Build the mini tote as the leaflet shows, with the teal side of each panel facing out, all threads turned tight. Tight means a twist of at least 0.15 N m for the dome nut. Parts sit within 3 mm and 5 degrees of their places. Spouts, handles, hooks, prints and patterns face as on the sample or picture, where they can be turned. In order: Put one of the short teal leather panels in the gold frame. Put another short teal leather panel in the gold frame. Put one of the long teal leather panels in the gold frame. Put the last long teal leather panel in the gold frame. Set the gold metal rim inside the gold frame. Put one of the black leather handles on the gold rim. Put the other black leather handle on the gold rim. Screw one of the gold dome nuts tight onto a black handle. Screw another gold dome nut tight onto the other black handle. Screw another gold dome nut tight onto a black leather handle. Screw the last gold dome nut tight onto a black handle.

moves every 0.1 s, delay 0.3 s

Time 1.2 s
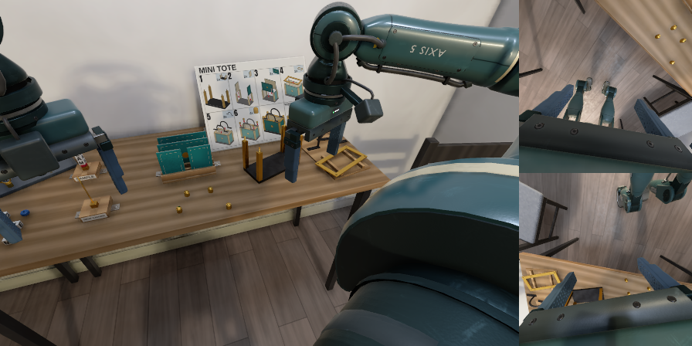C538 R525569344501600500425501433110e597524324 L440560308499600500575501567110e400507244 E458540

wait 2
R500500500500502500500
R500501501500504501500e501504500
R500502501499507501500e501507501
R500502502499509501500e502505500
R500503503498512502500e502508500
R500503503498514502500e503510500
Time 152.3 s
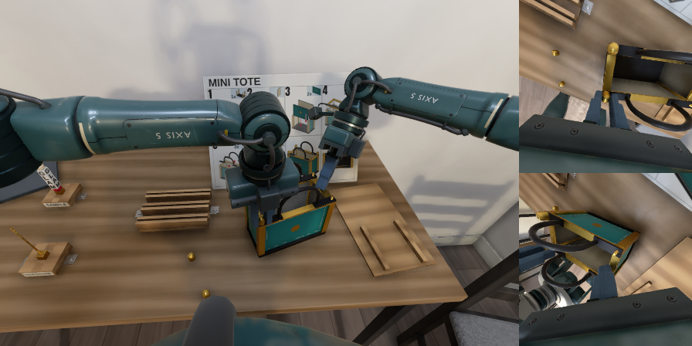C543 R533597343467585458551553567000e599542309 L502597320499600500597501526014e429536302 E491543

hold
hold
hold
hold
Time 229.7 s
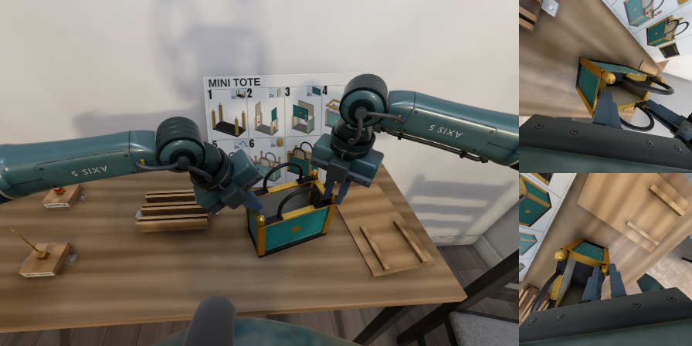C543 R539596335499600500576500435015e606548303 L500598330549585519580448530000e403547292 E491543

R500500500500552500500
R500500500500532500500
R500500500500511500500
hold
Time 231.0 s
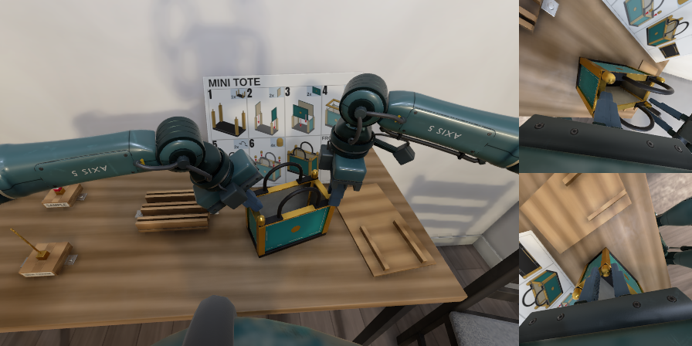C543 R539596335499600500485500401022e606550303 L500598330549585519580448530000e403547292 E491543

R500500500500448500500e501496500
R500500501500447500500
R500500501500446500500
R500500500500446500500
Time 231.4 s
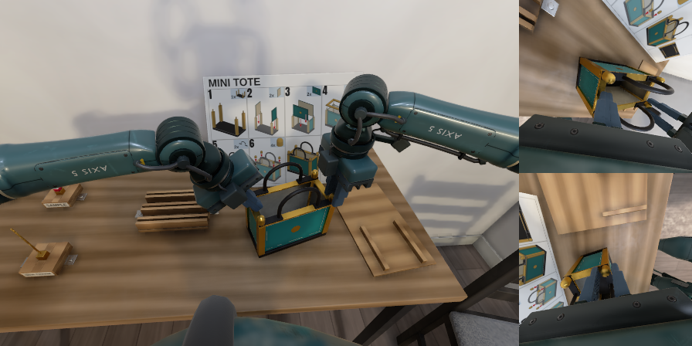C543 R539596335499600500535500406022e606549303 L500598330549585519580448530000e403547292 E491543

R500500500500447500500
R500500500500447500500
R500500501500446500500
R500500501500446500500e501496500
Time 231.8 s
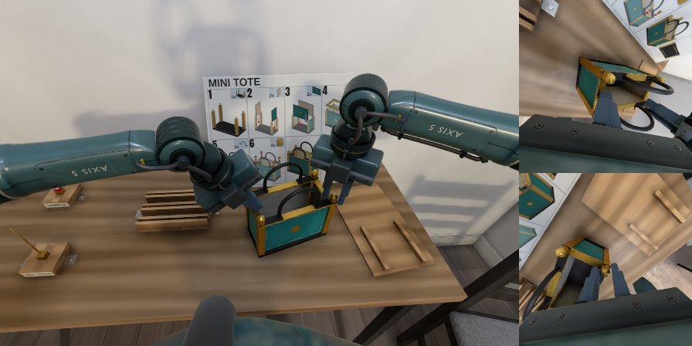C543 R539596335499600500592501460022e606548303 L500598330549585519580448530000e403547292 E491543

R500501501500447500500
R500501500500447500500
R500500500500447500500
R500500500500446500500
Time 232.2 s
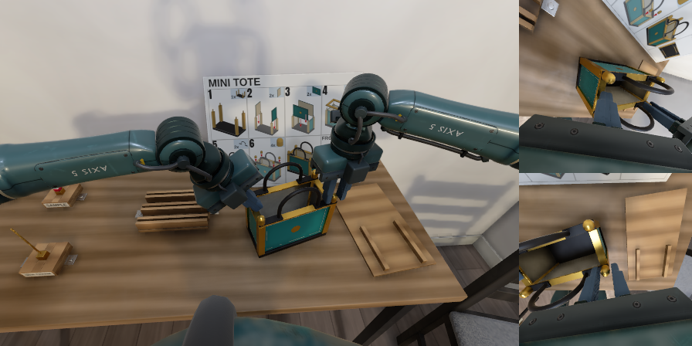C543 R539596335499600499593501537022e606548303 L500598330549585518580448530000e403547292 E491543

R500500500500447500500
R500500500500447500500
R500500501500447500500e501496500
R500500501500446500500
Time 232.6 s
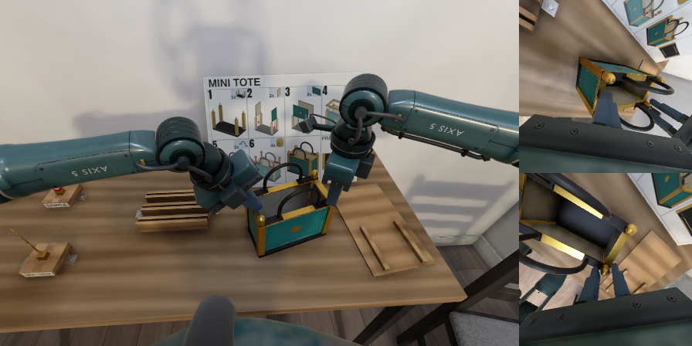C543 R539596335499600500538501593022e606547303 L500598330549585519580448530000e403547292 E491543

R500500501500448500500
R500501500500447500500
R500501500500447500500
R500500500500447500500
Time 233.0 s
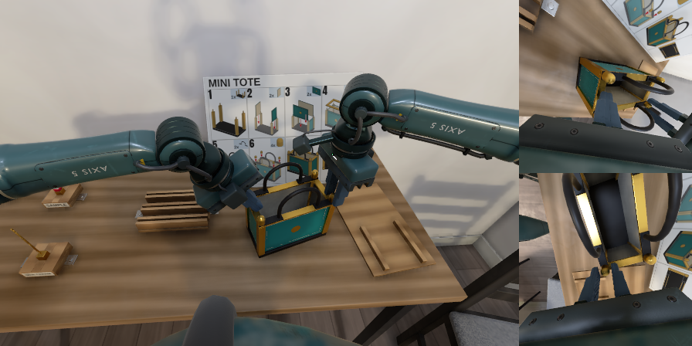C543 R539596335499600500460500592022e606546303 L500598330549585519580448530000e403547292 E491543

R500500500500446500500
R500500500500446499500
R500500500500451499500e500495501
R500500501500469500500
